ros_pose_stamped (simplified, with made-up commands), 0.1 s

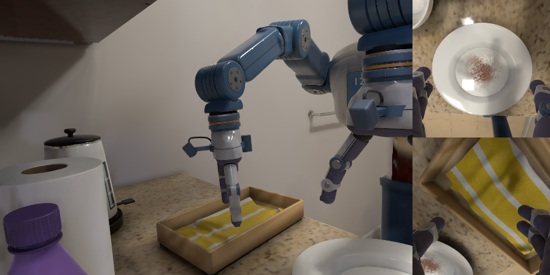R 675 -36 95, -2 6 -100, -59 -81 -4, 97, tips 0 -58 145, 12 56 147, -12 56 147. L 659 225 162, 0 0 -100, 0 -100 0, 126, tips 0 75 145, 12 -74 147, -12 -74 147. Camera 1006 357 302, -57 -81 -14, -81 58 -6
right_pose: {position: {x: 0.6748, y: -0.0357, z: 0.0945}, orientation: {x: -0.951, y: 0.307, z: 0.020, w: 0.026}}
right_gripper: {position: 0.0968}
right_thumb: {thumb_x: 0.0000, thumb_y: -0.0578, thumb_z: 0.1454}
right_index: {index_x: 0.0115, index_y: 0.0560, index_z: 0.1466}
right_middle: {middle_x: -0.0115, middle_y: 0.0562, middle_z: 0.1466}
left_pose: {position: {x: 0.6592, y: 0.2250, z: 0.1618}, orientation: {x: 1.000, y: 0.000, z: -0.002, w: 0.000}}
left_gripper: {position: 0.1261}
left_thumb: {thumb_x: 0.0000, thumb_y: 0.0752, thumb_z: 0.1454}
left_index: {index_x: 0.0115, index_y: -0.0741, index_z: 0.1465}
left_middle: {middle_x: -0.0115, middle_y: -0.0741, middle_z: 0.1465}

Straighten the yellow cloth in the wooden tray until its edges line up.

right_pose: {position: {x: 0.6771, y: -0.0350, z: 0.0900}, orientation: {x: -0.859, y: 0.511, z: 0.033, w: 0.012}}
right_gripper: {position: 0.0964}
right_thumb: {thumb_x: 0.0000, thumb_y: -0.0576, thumb_z: 0.1454}
right_index: {index_x: 0.0115, index_y: 0.0559, index_z: 0.1467}
right_middle: {middle_x: -0.0115, middle_y: 0.0570, middle_z: 0.1466}
left_pose: {position: {x: 0.6591, y: 0.2249, z: 0.1619}, orientation: {x: 1.000, y: 0.000, z: -0.001, w: 0.000}}
